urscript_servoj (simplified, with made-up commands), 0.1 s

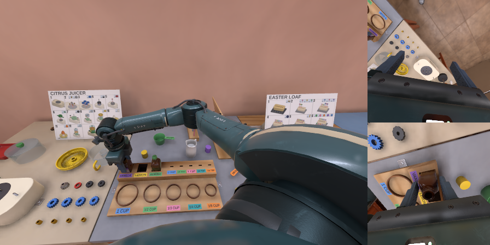R joints 76 18 -90 78 -101 83 7, 507 -58 81, 0 1 -100, 80 -60 -1, 50. L joints 126 60 -99 95 -69 111 -142, 420 332 401, -1 0 -100, 0 100 0, 110. Torso joints 484. Base. Head -40 38. Camera 96 -55 564, 61 -50 -61, -64 -77 0
right: servoj([1.3340, 0.3222, -1.5668, 1.3575, -1.7689, 1.4480, 0.1153])
right: rq_move(138)
left: servoj([2.2065, 1.0491, -1.7316, 1.6651, -1.2007, 1.9353, -2.4830])
left: rq_move(0)
set_torso([0.484])
set_base([0.000, 0.000, 0.0000])
set_head([-0.6902, 0.6594])

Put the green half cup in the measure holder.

right: servoj([1.3895, 0.3395, -1.5360, 1.3944, -1.7275, 1.5092, 0.1254])
set_head([-0.6888, 0.6594])
